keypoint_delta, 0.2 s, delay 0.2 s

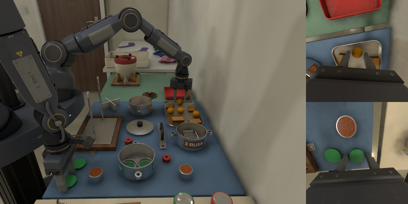R -257 483 428, 0 100 -1, 3 -1 -100, 57. L 152 464 950, 0 100 0, 97 0 -23, 43. Base. Camera 502, 1 45 89, 100 -1 0

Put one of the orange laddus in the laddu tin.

R500506500500501500501501500 L500511500501501500501501501
